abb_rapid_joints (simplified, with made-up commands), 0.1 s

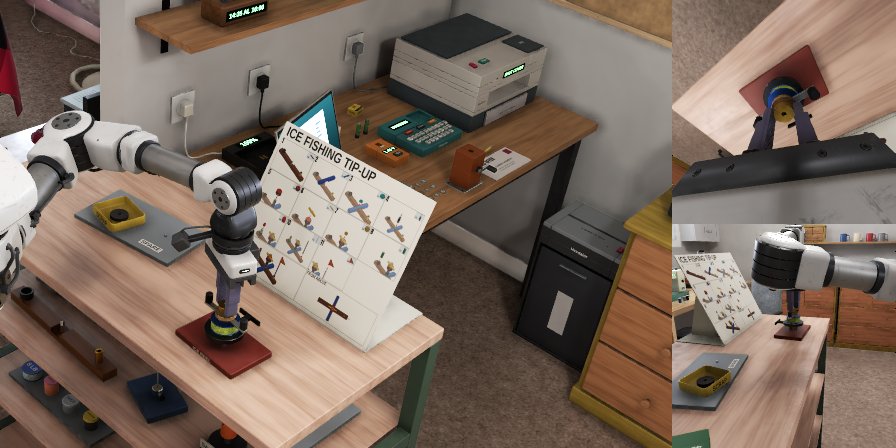R joints -33 98 76 119 77 98 113, 604 -188 891, 0 0 -100, 36 93 0, 27. Torso joints 519. Camera -377 -1116 1959, 67 50 -55, 65 -75 13
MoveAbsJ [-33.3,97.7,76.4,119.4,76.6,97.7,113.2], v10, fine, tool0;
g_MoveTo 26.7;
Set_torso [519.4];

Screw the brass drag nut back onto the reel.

MoveAbsJ [-33.0,97.4,76.5,119.0,76.5,98.3,140.7], v20, fine, tool0;
g_MoveTo 18.8;
Set_torso [518.6];
